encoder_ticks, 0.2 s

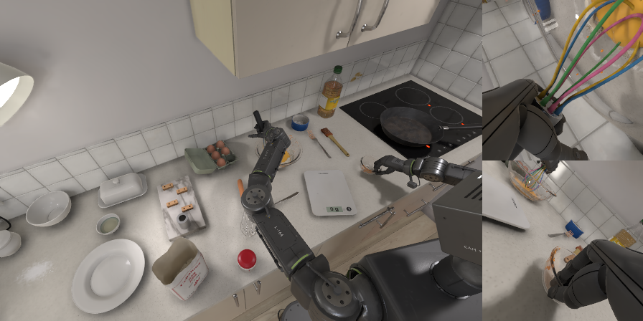R joints 69 80 -84 119 59 -24 23, 509 -263 35, 29 16 -94, 81 48 33, 0, tips 15 31 105, 17 43 106, 4 40 103, -10 41 102, -22 45 92. L joints 79 21 -77 58 21 -51 -17, 787 199 116, 60 70 -40, -71 69 15, 9, tips 13 -2 105, 17 -25 71, 5 -23 65, -7 -20 62, -14 -28 82. Torso joints 679. Base. Camera 10 398 836, 65 -11 -75, -20 -98 -4
2834,2963,1089,3406,2721,1776,2312,0,15,31,105,17,43,106,4,40,103,-10,41,102,-22,45,92,2948,2288,1175,2711,2284,1472,1849,9,13,-2,105,17,-25,71,5,-23,65,-7,-20,62,-14,-28,82,679,0,0,2048

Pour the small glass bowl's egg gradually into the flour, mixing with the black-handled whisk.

2833,2963,1088,3405,2725,1778,2309,0,16,55,95,16,28,100,3,38,102,-10,40,101,-24,44,91,2946,2331,1190,2832,2378,1357,1827,9,12,-3,105,16,-25,69,6,-24,64,-7,-20,60,-13,-27,81,679,0,0,2048
